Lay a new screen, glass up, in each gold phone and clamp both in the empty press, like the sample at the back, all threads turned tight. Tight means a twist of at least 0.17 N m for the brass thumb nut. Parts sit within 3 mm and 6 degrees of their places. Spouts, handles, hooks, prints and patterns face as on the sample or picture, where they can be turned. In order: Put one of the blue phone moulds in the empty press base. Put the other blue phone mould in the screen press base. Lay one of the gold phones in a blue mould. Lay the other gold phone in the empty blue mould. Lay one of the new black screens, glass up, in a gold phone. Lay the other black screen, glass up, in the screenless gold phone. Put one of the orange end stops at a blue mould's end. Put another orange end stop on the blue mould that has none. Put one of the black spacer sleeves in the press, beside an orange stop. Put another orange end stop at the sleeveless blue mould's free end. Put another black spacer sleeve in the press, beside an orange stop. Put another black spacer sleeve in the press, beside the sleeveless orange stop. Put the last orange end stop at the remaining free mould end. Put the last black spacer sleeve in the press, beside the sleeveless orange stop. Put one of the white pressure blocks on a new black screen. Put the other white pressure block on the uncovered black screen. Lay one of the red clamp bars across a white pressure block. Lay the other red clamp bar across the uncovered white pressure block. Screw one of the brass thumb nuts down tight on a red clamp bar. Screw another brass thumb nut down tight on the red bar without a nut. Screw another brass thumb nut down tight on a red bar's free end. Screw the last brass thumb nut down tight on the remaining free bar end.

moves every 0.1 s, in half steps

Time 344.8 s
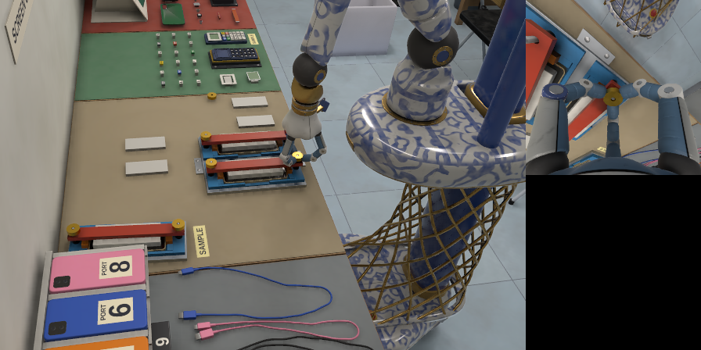C541 R534717503500600500526500403020t500481632i516509632m485508632e559577517

R500498500500616498500
R500498502500618498500e511500467
R500498502500616500500
R500498500500614500500
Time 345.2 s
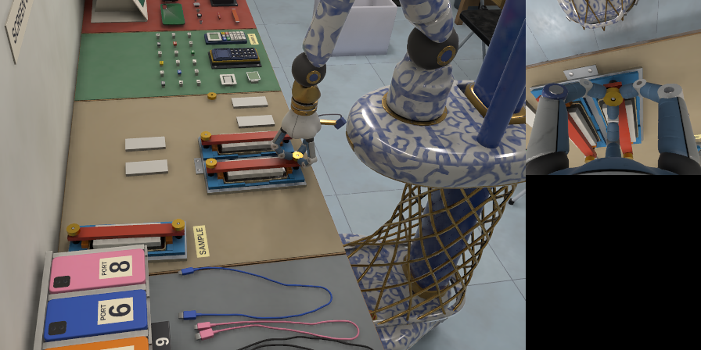C541 R534717503500600500441500420020t500481632i516509632m485508632e561577511

R502498500500616500500
R502498500500616500500
R502498500500614500500
R502498500500616500500
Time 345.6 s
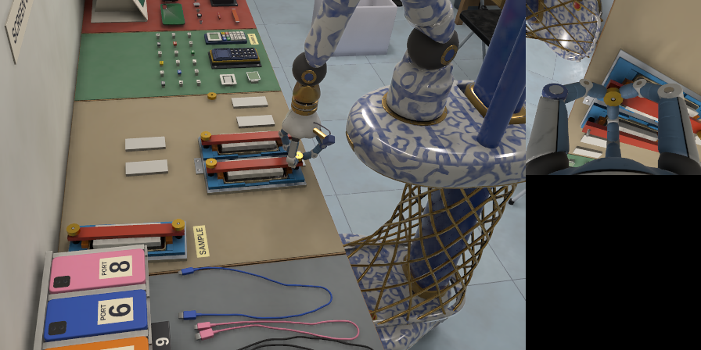C541 R534717503500600500400500496020t500481632i516509632m485508632e563578505

R502498500500616500500m510496494
R502498500500616500500
R502498500500616500500
R502498500500616498500
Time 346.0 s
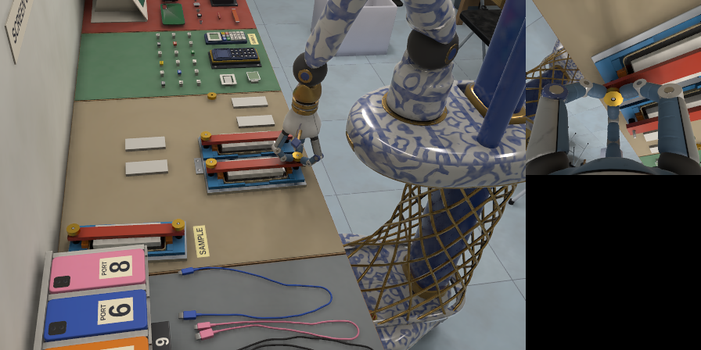C541 R534717503500600500434500575020t500481632i516509632m485509632e566579498

R500498500500616498500
R500498498500614500500
R502498498502616500500e519514456
R500498500502616500500
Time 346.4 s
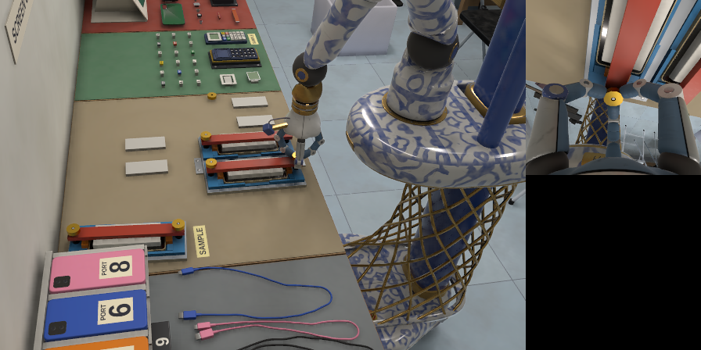C541 R534717503501600500518500598020t500481632i516509632m485509632e569582489

R500498500500616500500
R500498500500616500500t500504498i493497496m506498496
R500498498500616500500t500501500i499499500m501499500e521522456
R500498498500598500500t500499500i501500500m499500500
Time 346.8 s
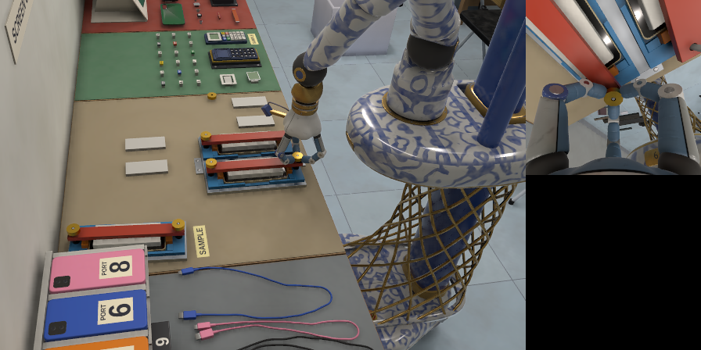C541 R534717503500600500588500548021t500481632i517509632m485509632e572586481

R500500500500550500500t500498500i501500500m499500500
R500500500500492500500t500498499i501501499m498501499
R502498502502438500500t500497499i501502499m498501499
R502496502500402500500t500496500i504503500m495503500
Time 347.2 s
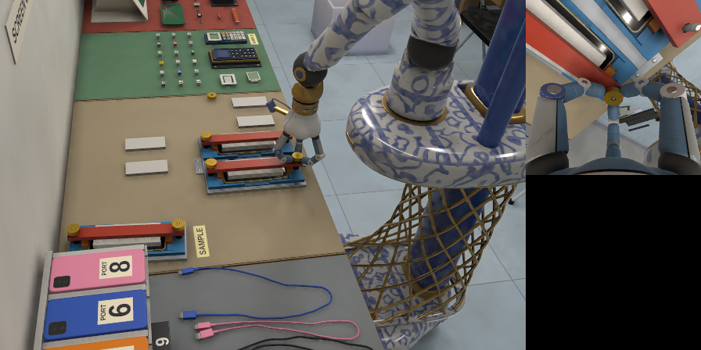C541 R534716503500600500588500547026t500478632i518510632m483510632e573586480

R500496502500386500500
R500498502500382500500m496502501
R500498500500382500500
R500498502500384500500
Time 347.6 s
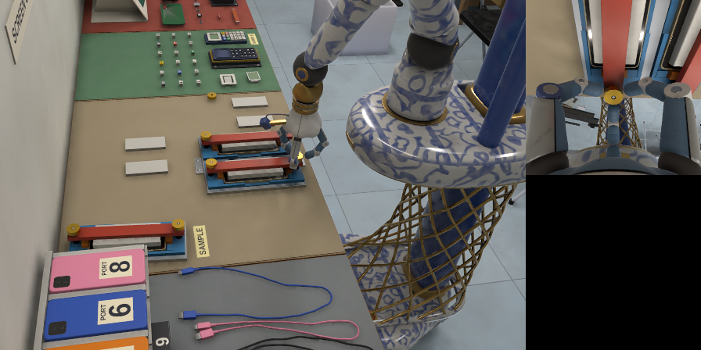C541 R535716503500600500519500598034t500475632i522513633m479512632e569581489

R498500502500384500500
R498500500500386500500
R500498500498382500500
R500498500498382500500
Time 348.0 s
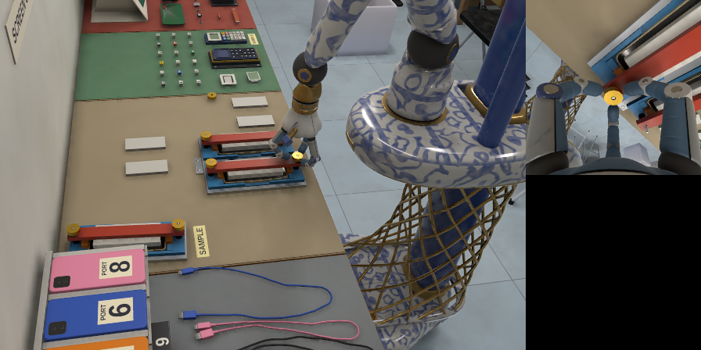C541 R534716503500600500435500576034t500475632i522513633m478512633e566579498

R500500502500384500500e491494527
R498500500500384500500
R498500498500384500500
R498500500500384500500
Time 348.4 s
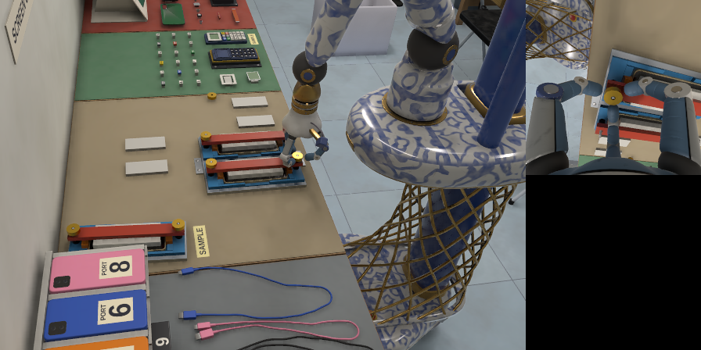C541 R534716503500600500400500508034t500475632i522513633m478512633e564578504

R500500500500384500500
R500498500500384500500
R500498500500384500500
R500500498500384500500
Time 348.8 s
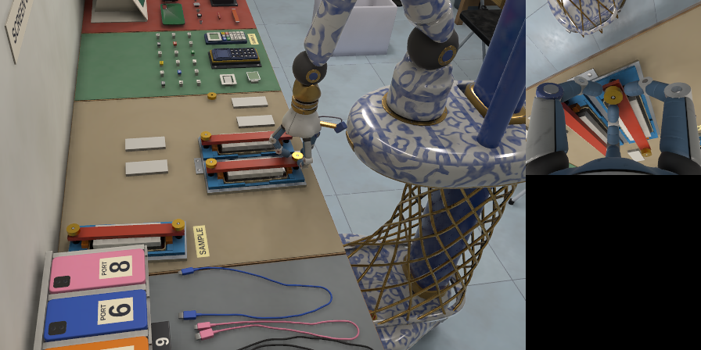C541 R534716503500600500440500420034t500475632i522513633m478512633e562577511

R500500498500384500500
R502500500500382500500
R502500500500384500500
R500500500500384500500
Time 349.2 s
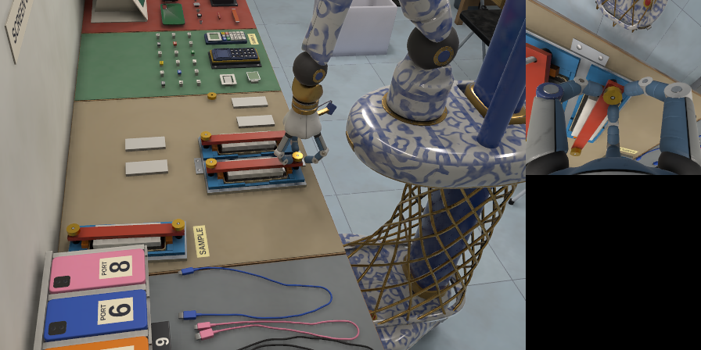C541 R534716503500600500514500401034t500475632i522513633m478512633e559577517

R500498500500386500500
R502498500500384500500e494502523
R502500500500382500500
R502502500500386500500
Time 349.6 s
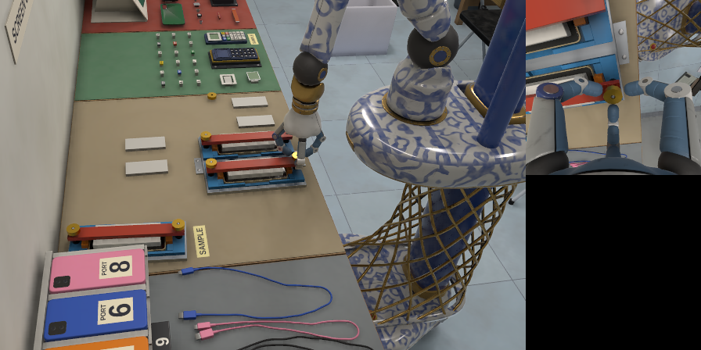C541 R534716503501600500591500460034t500475632i522513633m478512633e558578523

R500502502500386500500
R500502502500384500500t500505500i496498500m504498500
R502502502500384500500
R502502500500404500500t500505500i496498500m504498500
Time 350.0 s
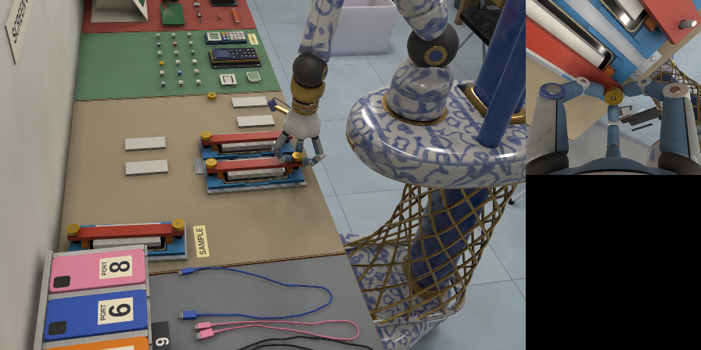C541 R535716503501600500589499546029t500478632i520511633m481511633e555579531

R500500500500448500500t500503501i496497500m504497500
Rt500503500i496497500m504497500
Rt500498500i499500500m504497500
Rt500500499i498499499m502499499
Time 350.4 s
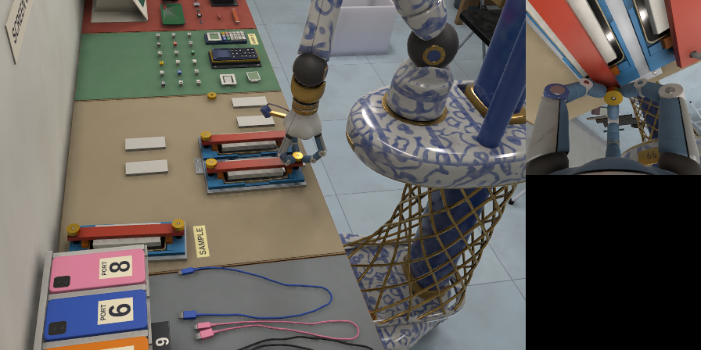C541 R535716503501600500576499565023t500480633i517510633m484509633e554580533

R500500500500520500500t500503498i494496496m505497496
R500500500500566500500t500506497i491495494m507496494
R500500500500602500500i492496495m507496495
R498500498500616500500t500505497i492496495m508496495e514490459
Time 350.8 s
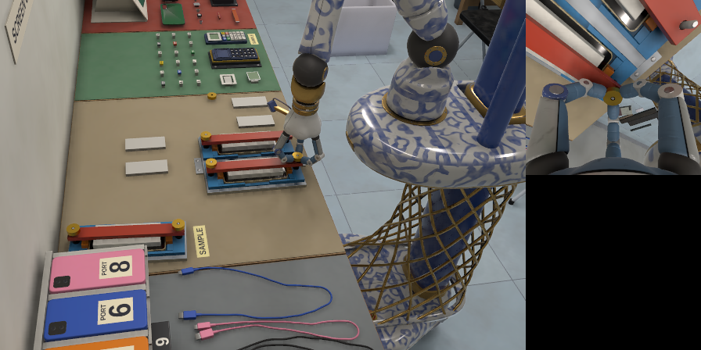C541 R535717503501600500596499526021t500481632i516509632m485509632e555579529

R498498498500618500500t500506497i491495495m509495495
R498498500500618500500t500507497i490494494m509494494
R498498500500616500500
R500498500500616500500t500506496
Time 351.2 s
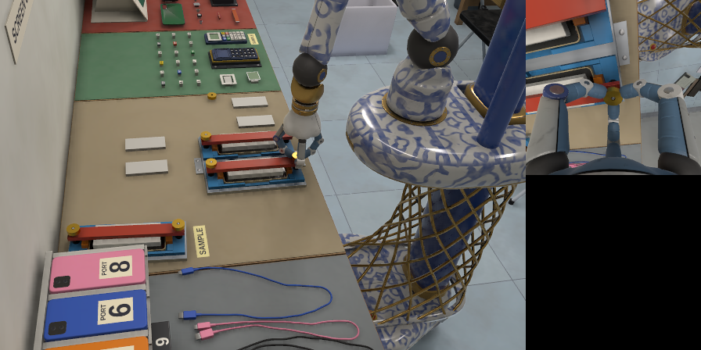C541 R534717503501600500587499450020t500481632i516509632m485509632e558578521

R500500500500618500500
R500500500500618500500
R500498502500616500500
R500498502500614498500
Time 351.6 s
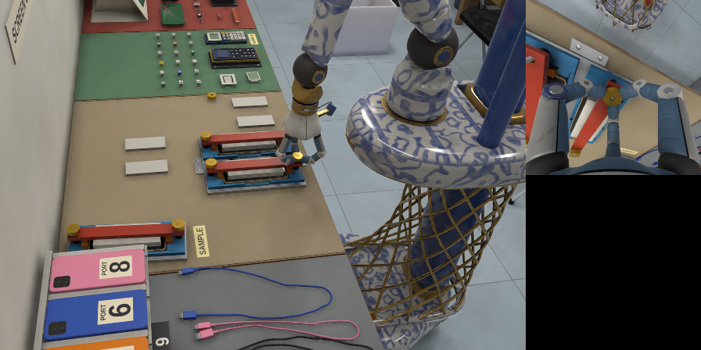C541 R534717503500600500503500400020t500481631i515509632m485508632e560577515

R500498502500616498500
R500498502500616500500
R500498502500616500500
R502498502500616500500
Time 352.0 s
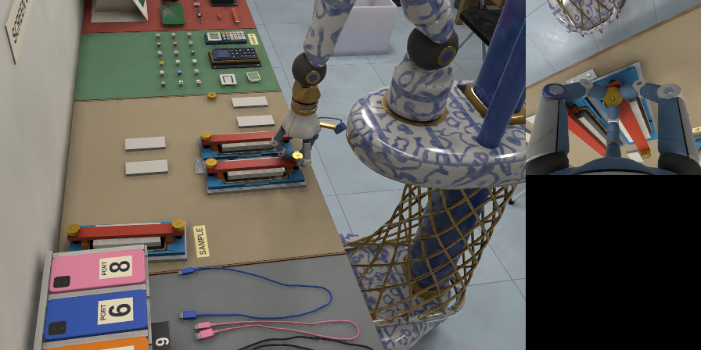C541 R534717503500600500424500435020t500481631i515509632m485508632e561578510

R502498502500616500500e512502465
R502498500500616500500
R502498500500616500500
R502498500500616500500
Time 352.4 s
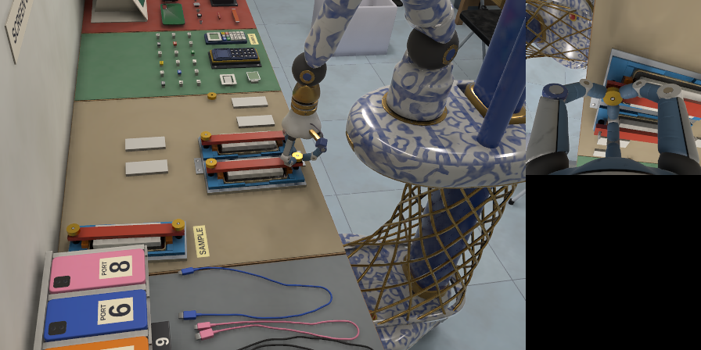C541 R534717503500600500402500518020t500481632i515509632m485508632e564578503

R502498500500616500500
R502498500500616500500
R502498500500616500500
R502498498500616500500
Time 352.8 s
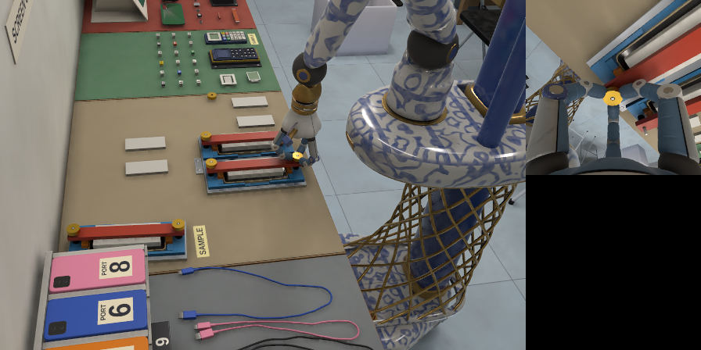C541 R534717504500600500452500588020t500481632i515509632m485509632e566580496

R502498498500618500500
R502498498500618498500
R500498498500616498500e519518454
R500498498502616500500t500507496i489497493m507492494
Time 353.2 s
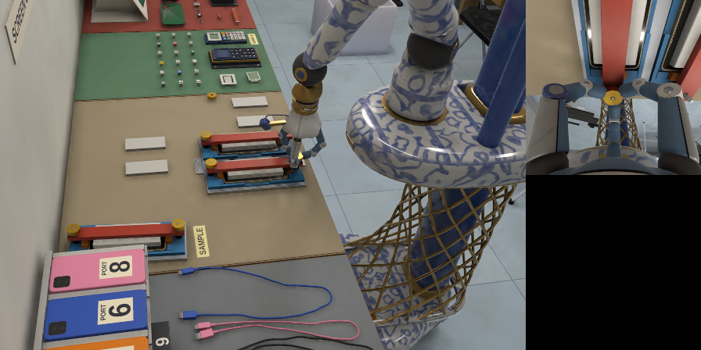C541 R534717503501600499540500592020t500481632i517507632m486510632e570583487

R500500498502614500500t500504498i493499496m504494497
R500500500500616500500t500501500i498501500m500498500
R502500500500598500500t500499500i499503500m499500500
R502500498500552500500t500497500i500503500m498499500
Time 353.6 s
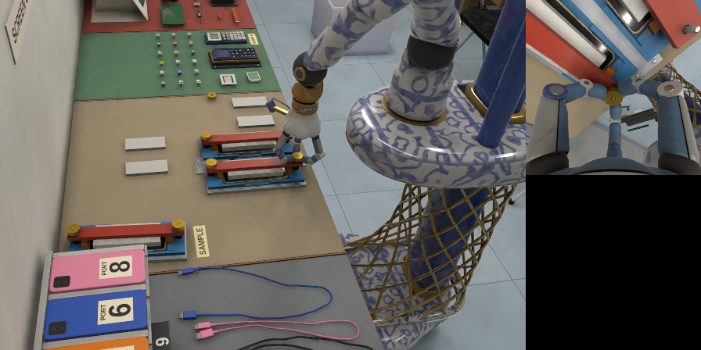C541 R534716503500600500594500533022t500480632i518507633m486512633e573587479

R500500498500496500500t500497500i500503500m497499500
R500498502500444498500t500497500i501502500m497500500
R500496502500412500500t500496500i504504499m494502499e494486521
R500496502500400500500i504504499m495502500
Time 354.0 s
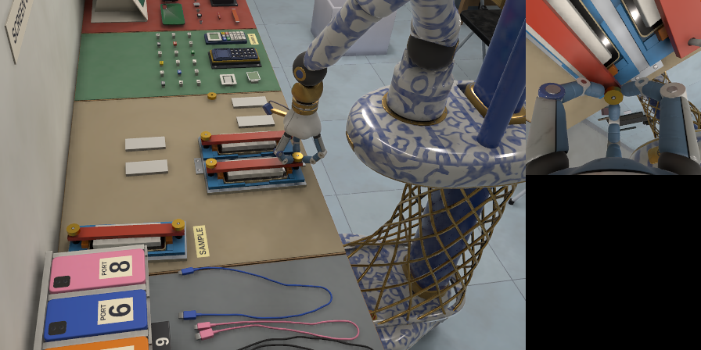C541 R534716503500600500579500561028t500477632i520510633m483512632e572585482

R502498500500396500500
R500498502500396502500t500499501i501501501
R500498502500396502500t500500501
R500500502500396500500i499500500
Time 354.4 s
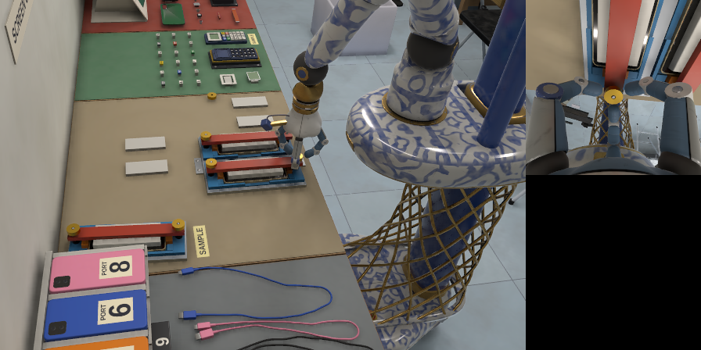C541 R534716503500600500512500599035t500475632i523513633m479513632e570581490

R500502500500394500500t500506500i496498500m503497500
R498502500500398500500i495498500m504497500
R498502502500414500500i496497500
R500500500500454500500t500503500i495497500m504497500
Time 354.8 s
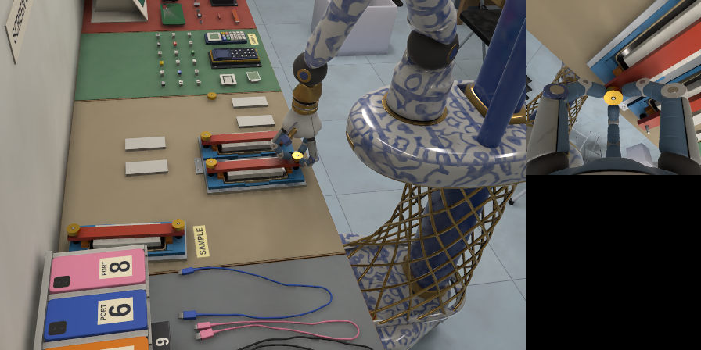C541 R534716503500600500441500580026t500480633i519511633m482511632e566579497

R500500500t500498500i495497500m504498500
Ri499500500m504498500
Rt500501499i497498498m502499499
R502500500500516500500t500505497i493496494m506496495
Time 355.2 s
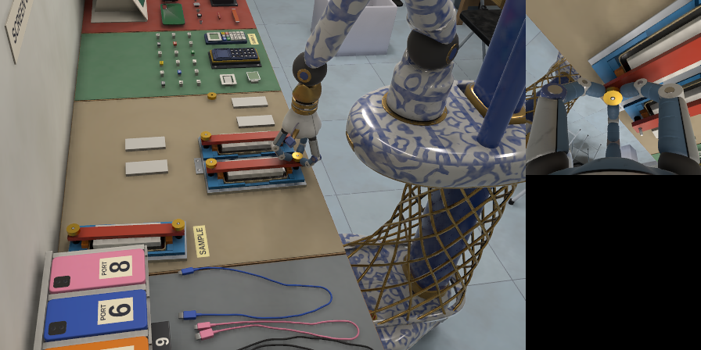C541 R534716503500600500436500577023t500479632i517510633m484509633e566579497

R502500500500558500500t500507497i491495494m507496495
R502500498500592500500t500505498
R502498498500602500500t500505497i491496495m506495495
R502498498500604500500t500505497i490497495m506491495
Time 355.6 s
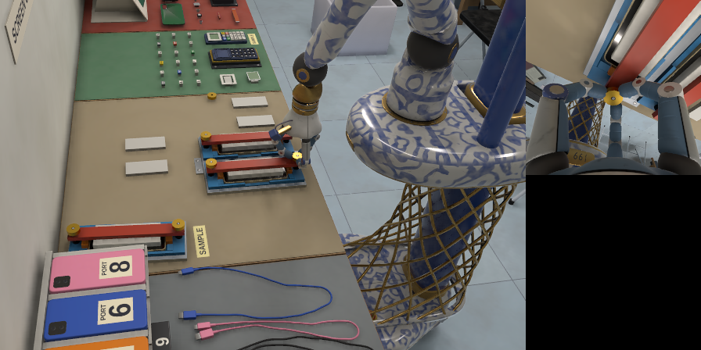C541 R534717503500600500479500598021t500481632i517507632m487512632e568581492

R500500500500608500500t500506496i487498493m506489494e516516457
R500500500500596500500i486500493
R502498498500568500500i487503494m506489494
R502500500500486500500i486505494m504488494
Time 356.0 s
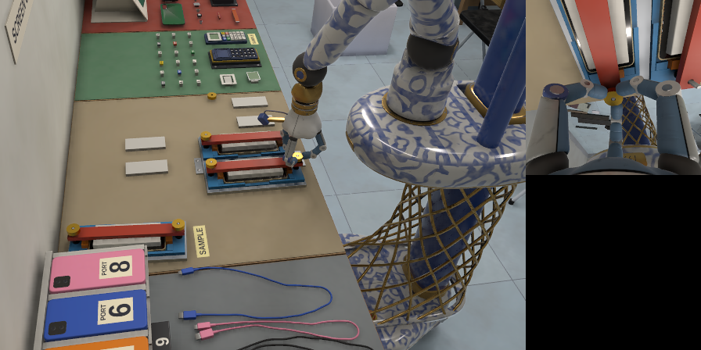C541 R534717503500600500554500584020t500482631i518502631m488513631e571584485

Ri486506494m504487494
hold
hold
hold
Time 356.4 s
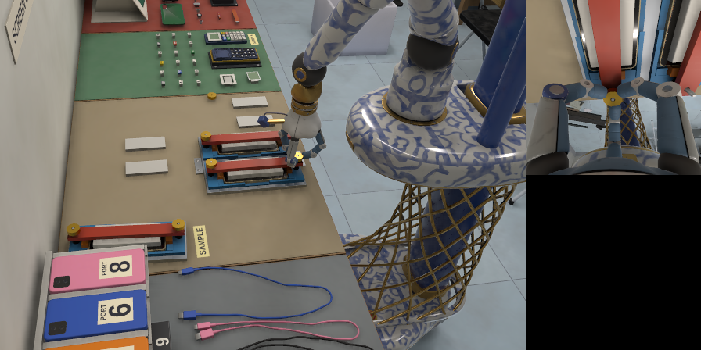C541 R534717503500600500539500592019t500482631i516505631m486511631e570583487

R504500498500514500500t500507496i485504493m508486492
R506500499500530500500t500511494i480501489m513484488
R506498499500536500500m513483487
R506498499500536500500i479501488
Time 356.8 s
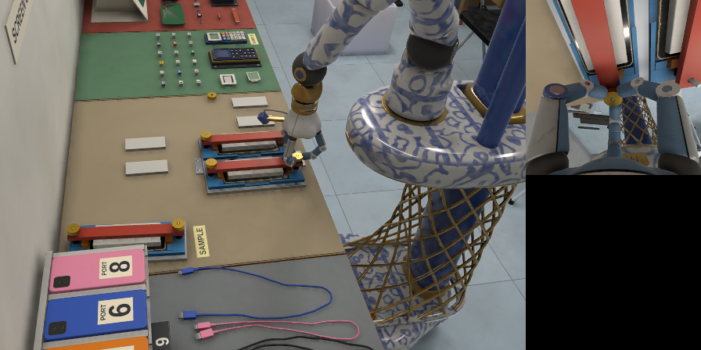C541 R534717503500600500555500583019t500482631i516505631m486511631e571584485

R506500499500534500500t500511493i479502488m513482486
R504500498500534500500
R504498498500526500500i479503488
R502500500500492500500m512482487
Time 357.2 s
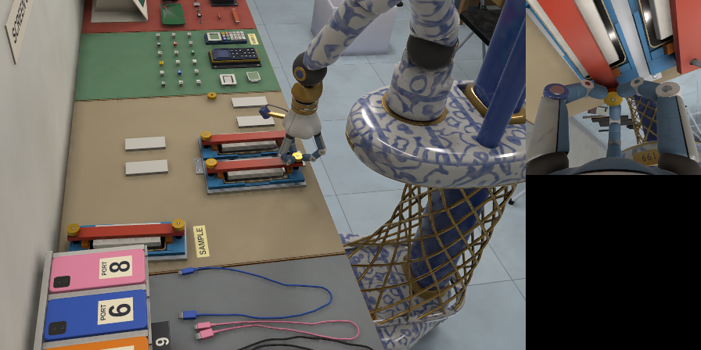C541 R534717503500600499573501569019t500482631i516505631m486511631e571585483

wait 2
Ri480503489
hold
R500500500
hold
Ri479504489m512481487
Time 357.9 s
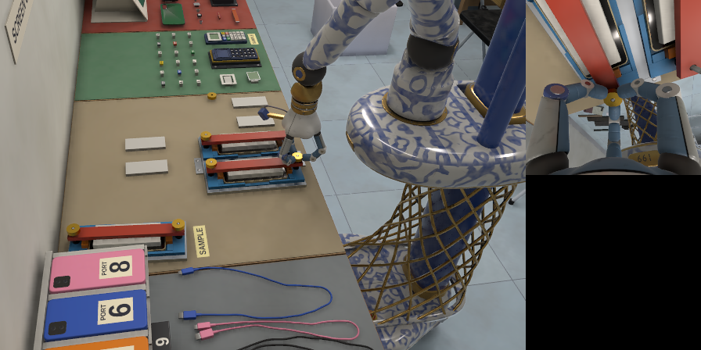C541 R534717503500600499567501574019t500482631i515506631m485511631e570584484

hold
Rt500508495i485500492m512488490
R502498498t500503499i495500498m504495498
Rt500499500i501500500m501500500
Rm499500500
Rt500498500i500502500m498500500
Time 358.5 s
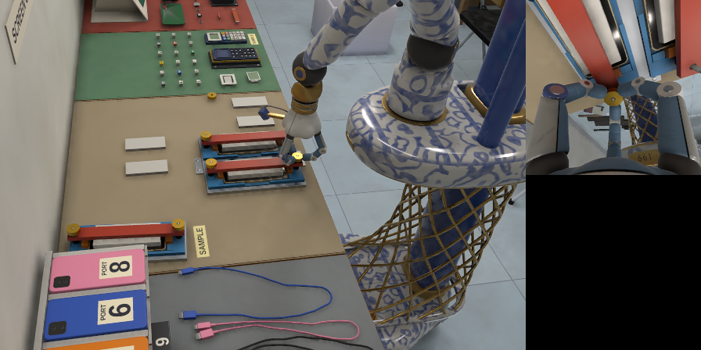C541 R534716503500600499567500574022t500481631i518506632m484512632e571584484

Rt500498499i500502499m497500499
Rt500494500i504505500m495501500
Rt500495501i504506500m495501500
Ri504507500
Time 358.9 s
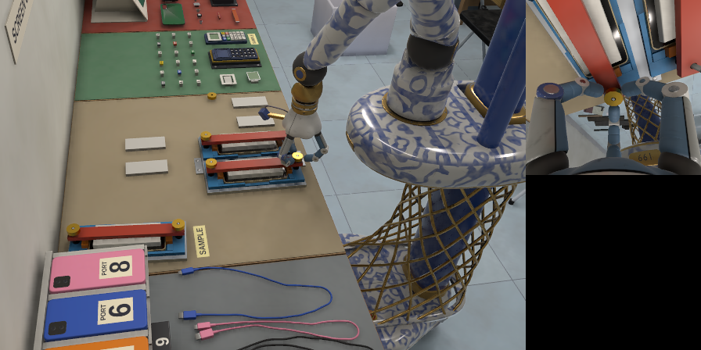C541 R534716503500600499567500574032t500476632i521510632m479513632e571584484

Ri502503501m498500501
R500498500
R502488500
R500478502500498500500t500499500
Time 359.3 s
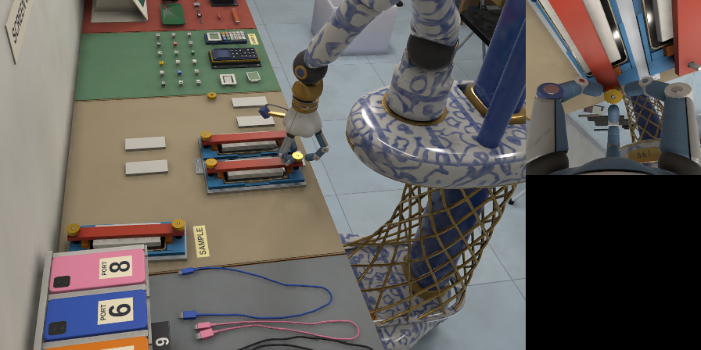C541 R534715503500600499567500574035t500475632i522513633m478513633e572583484

R493470511500492500500
R483466524500478500500
R472476537500446500500
R465490549500414500500
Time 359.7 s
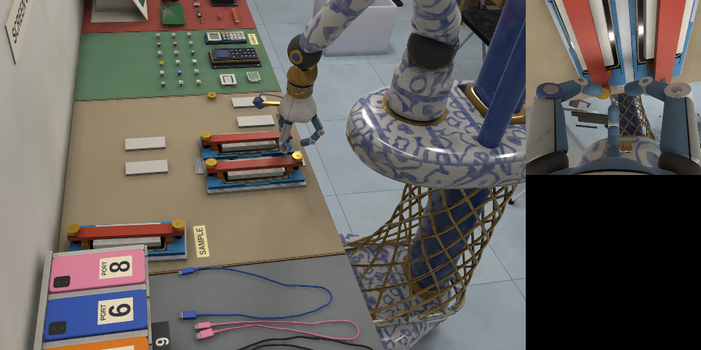C541 R530709509500600499542501591035t500474632i522513633m478513633e573580490

R460498554500400500500
R460502556500398500500
R460504554500398500500
R461506552500398502500
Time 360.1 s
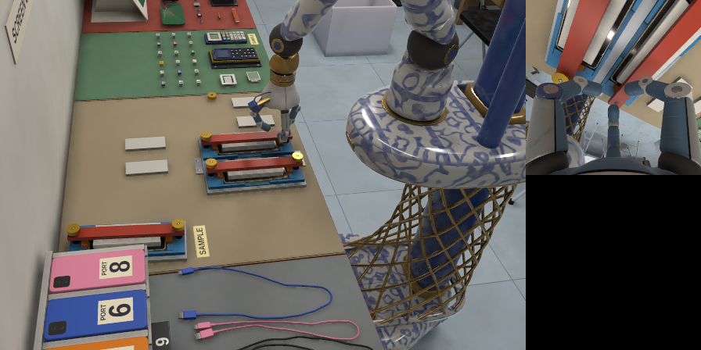C541 R521710521501600499466501594035t500474632i522513633m478513633e562580502

R463508552500398502500
R462508554500398500500
R460506554500398500500
R458506554500398502500e469512549
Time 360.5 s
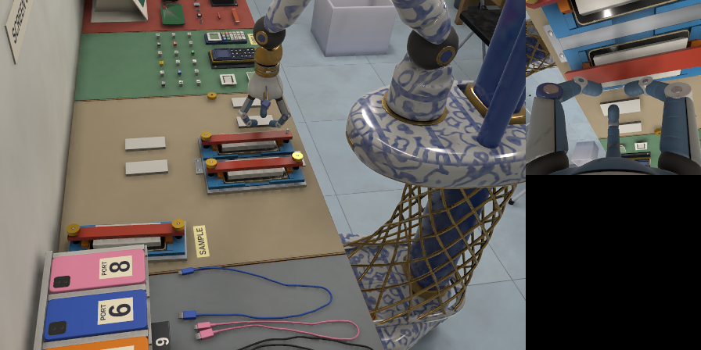C541 R512711533501600500409501542035t500474632i522513633m478513633e554581514

R461506552500398502500
R463508551500400500500
R463508552500398500500
R463508552500398502500
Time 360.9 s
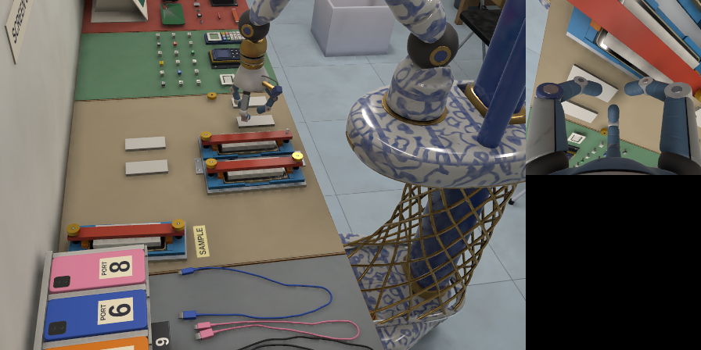C541 R503713544502600500406502466035t500474632i522513633m478513633e548585526

R461506552500398502500
R463506552500398500500
R463508552500398500500
R462508554500398502500
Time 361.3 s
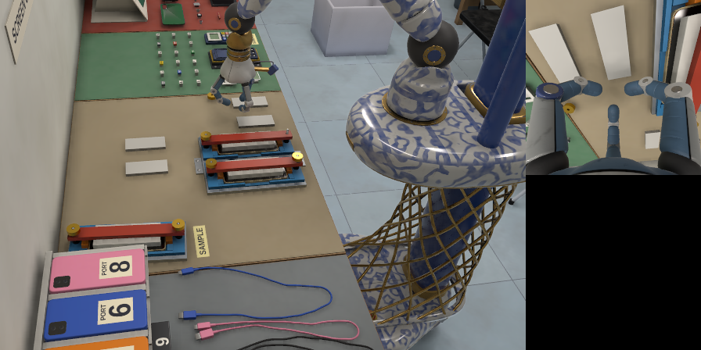C541 R494715556501600500457501409035t500474632i522513633m478513633e544589540

R463506552500398502500
R463506552500402502500
R460508556500426502500e487534547
R458510562500452502500
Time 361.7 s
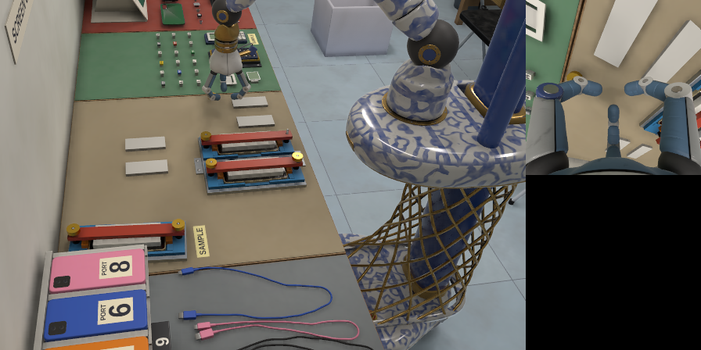C541 R486717567501600500516500401035t500474632i522513633m478513633e542596553

R453514564500476500500
R453518564
R467520545502500502500
R484520522
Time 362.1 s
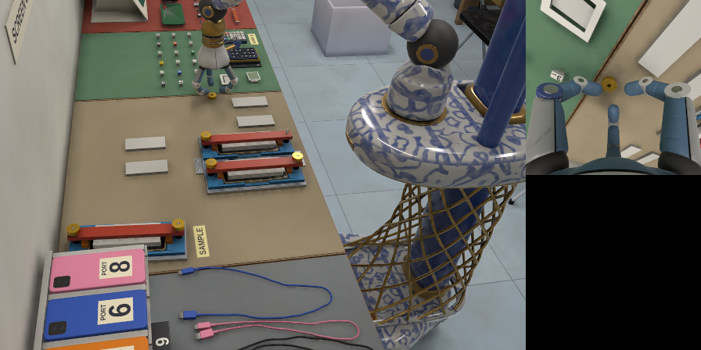C541 R477721579501600500527500404035t500474632i522513633m478513633e538607560

R495512508
R500506502
hold
R500500500500500500500
hold
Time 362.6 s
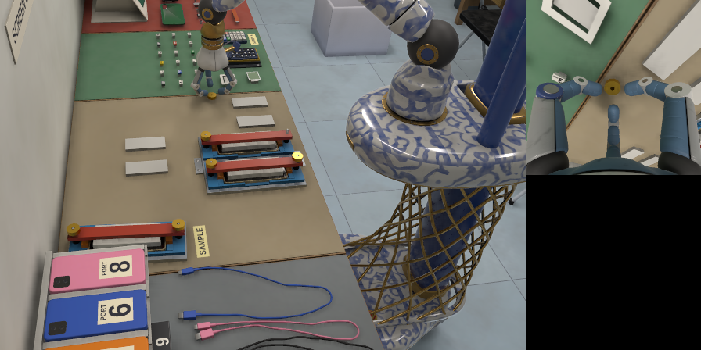C541 R476722580500600500526500404035t500474632i522513633m478513633e537608561

hold
R500504500
R500510500
R500516502
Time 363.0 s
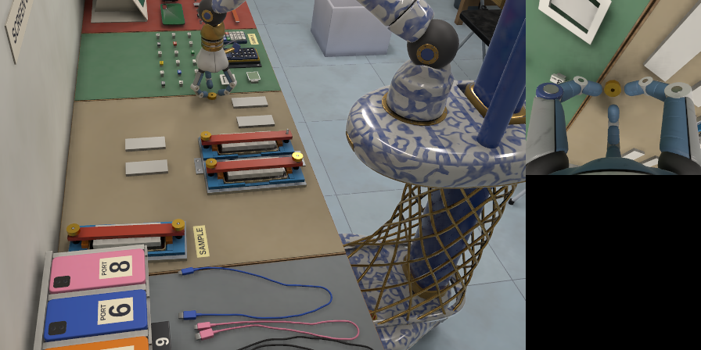C541 R476724580500600500526500404035t500474632i522513633m478513633e536609561

R500518500
R500518500
R500514500
R500510500
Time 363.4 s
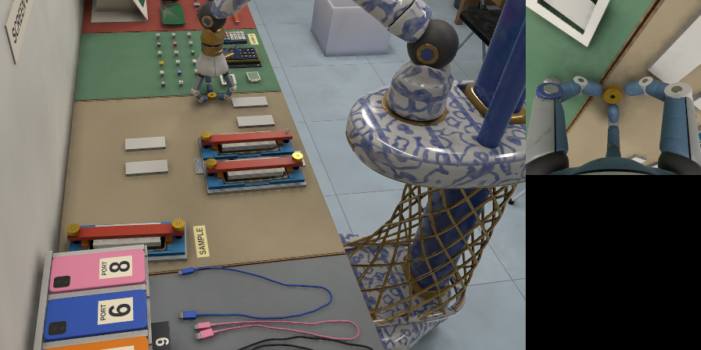C541 R476727580500600500526500404035t500474632i522513633m478513633e535611561

R500508500
hold
hold
Rt500503501i497499500m503498500
Rt500505501i495498500m504497500
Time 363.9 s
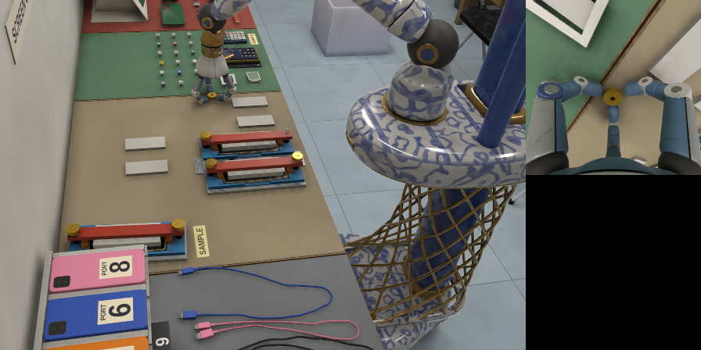C541 R476728580500600500526500404033t500475633i521512633m479512633e535612561

Rt500505500m505497500
Rt500504500i495497500m505497500
Rt500503500i496497500m504498500
Rt500503500
Rt500500499i498499499m502499499
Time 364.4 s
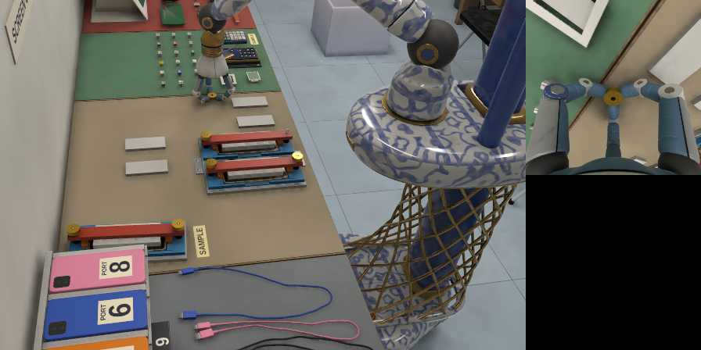C541 R476728580500600500526500404023t500480633i517510633m484509633e535612561

Rt500502497i495497496m506497496
Rt500505496i491495494m509495494
Rt500506496m509495493
Rm508495495
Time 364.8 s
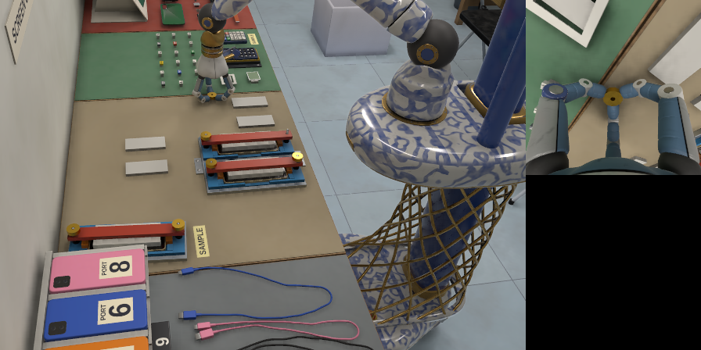C541 R476728580500600500526500404020t500480632i516509632m485508632e535612561

Rm508496495
hold
Ri492495495
hold
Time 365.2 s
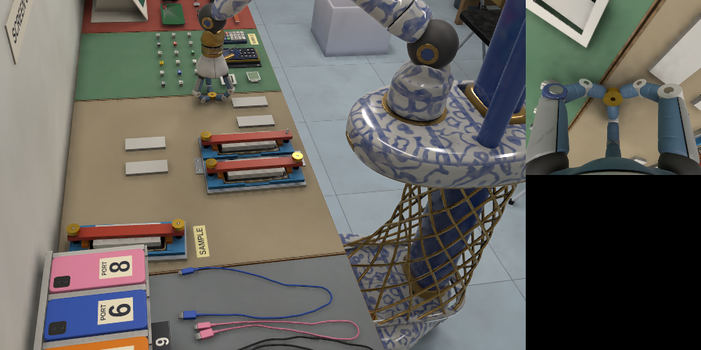C541 R476728580500600500526500404020t500481631i516509632m485508632e535612561

R500498500
R502488498
R507478495
R518476482
